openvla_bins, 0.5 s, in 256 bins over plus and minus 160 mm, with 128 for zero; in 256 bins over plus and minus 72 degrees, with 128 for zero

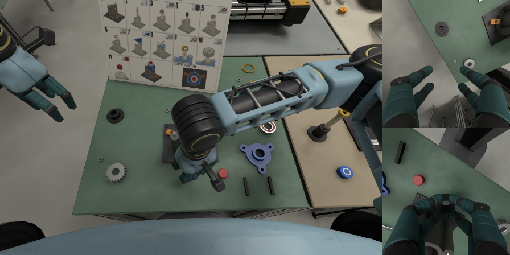R 9 103 475, 0 49 87, -85 46 -26, 10, tips 19 -14 130, 19 12 130, -19 12 130, -19 -12 130. L -299 -50 401, 0 50 87, 88 41 -23, 48, tips 19 32 131, 19 -32 131, -19 -32 131, -19 32 131. Base. Camera 540, 0 -49 -87

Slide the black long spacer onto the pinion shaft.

127 93 87 128 128 128 0 128 128 128 128 128 128 128 128 128 128 128 128 128 128 128 128 128 128 111 128 128 128 128 128 128 128 128 128 128 128 128 128 128 128
